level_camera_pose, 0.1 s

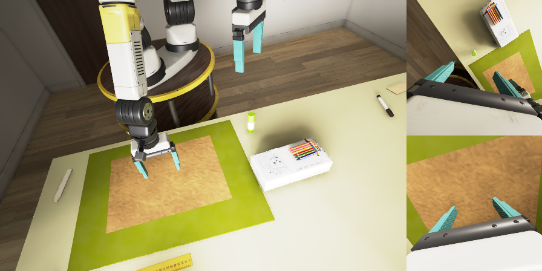R -223 610 448, 0 100 0, -97 0 -22, 100. L 92 348 643, 0 100 0, -54 0 -84, 110. Camera 663, -10 72 69, 99 13 0
R444653362500600500403500478100 L523587411500600500446500416110

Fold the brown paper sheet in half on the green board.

hold
